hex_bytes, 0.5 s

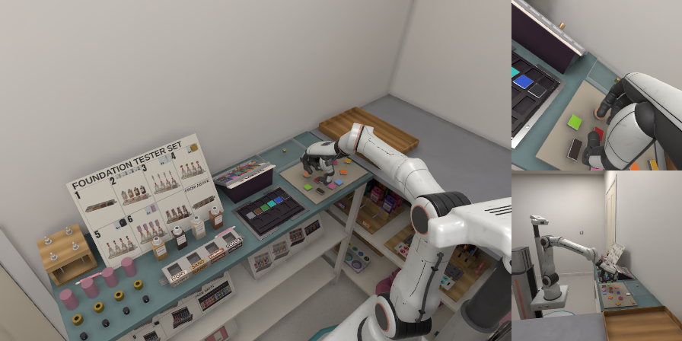R 231 882 971, 0 100 1, -60 -1 80, 18, tips 24 39 155, 24 94 156, 8 62 105, -14 57 94, -30 55 84. Base. Camera 930, 0 66 75, 100 0 0

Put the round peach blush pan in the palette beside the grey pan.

767AAD90D818826814DFB800800800800800800800800800800800800800800800800800800
